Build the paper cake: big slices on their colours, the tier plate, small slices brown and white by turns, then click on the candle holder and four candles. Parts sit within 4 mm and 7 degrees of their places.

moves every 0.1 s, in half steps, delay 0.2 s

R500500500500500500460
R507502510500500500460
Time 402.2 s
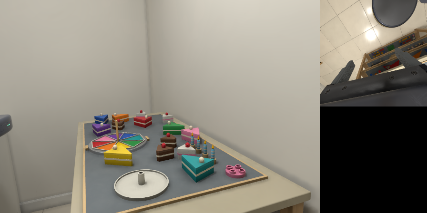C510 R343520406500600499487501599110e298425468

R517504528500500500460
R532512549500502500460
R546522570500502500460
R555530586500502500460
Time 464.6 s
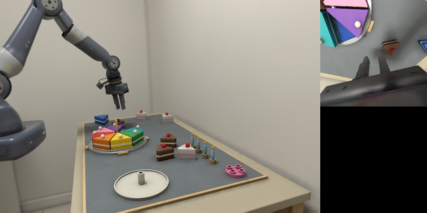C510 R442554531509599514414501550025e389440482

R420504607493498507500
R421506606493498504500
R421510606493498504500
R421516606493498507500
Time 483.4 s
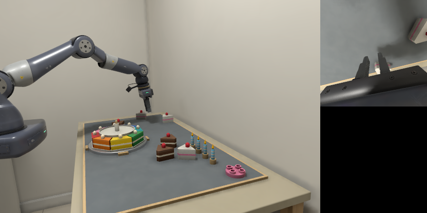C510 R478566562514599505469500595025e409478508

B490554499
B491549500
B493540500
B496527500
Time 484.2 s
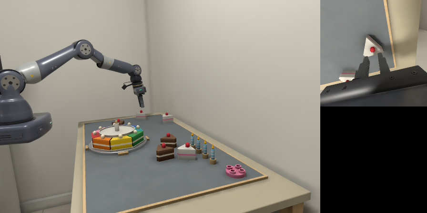C510 R467567597514599504470500595025e398478543

hold
hold
hold
R499514499
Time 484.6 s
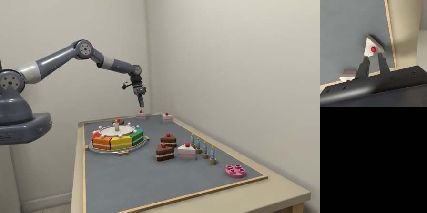C510 R467567597514599504470500595025e398478543

R497528500
R496532501
R496524501
R496518498
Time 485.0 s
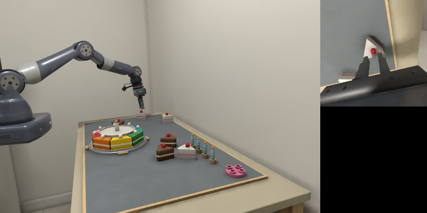C510 R467570597514599504470500595025e399480544

R497512497
hold
hold
hold
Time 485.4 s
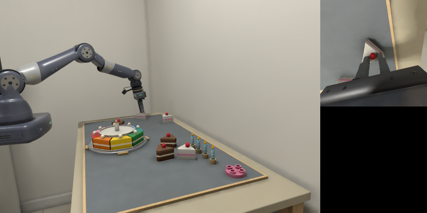C510 R467575597514599504470500595025e399482545

hold
hold
R499496499
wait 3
R499498499500500500495
hold
R499498499500500500495
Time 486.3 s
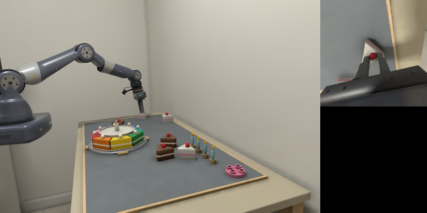C510 R467575597514599504470500595025e399482545

hold
R500498497500500500495
hold
R497498497501500499495
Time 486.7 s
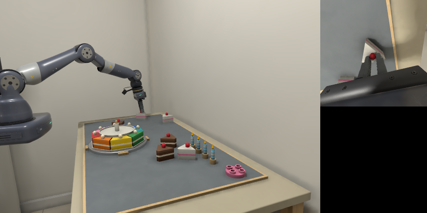C510 R467575598514599504470500595014e399482545

hold
R499492499500500500500
R499482499
R494470481
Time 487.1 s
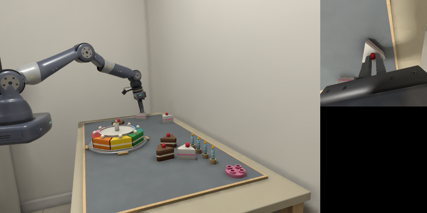C510 R467575597515599505470500595014e399482545

R486464453
R477458423
R473458400
R466458384
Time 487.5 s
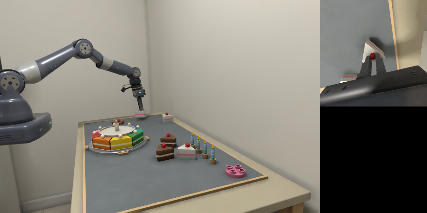C510 R465569591515599505469500595014e396469539

R464460376
R464462370
R462468368
R462474368
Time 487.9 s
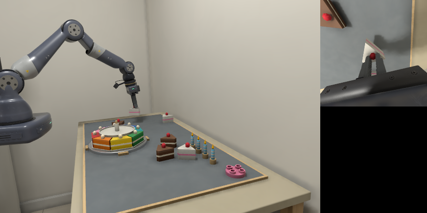C510 R458560566515599505470500595014e390450524

R461476367
R462482368
R462486366499498501500
R462488366
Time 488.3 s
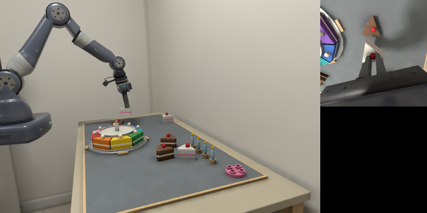C510 R450554538515599505470500595014e382438508

R462490368
R465494377
R470500394
R477506423
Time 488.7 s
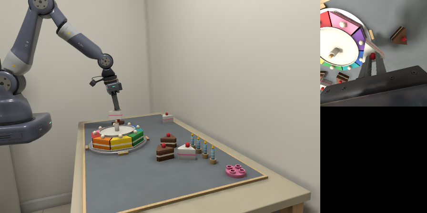C510 R443552512514599505469500595014e377433498

R488510454
R495510480
R499504493
hold
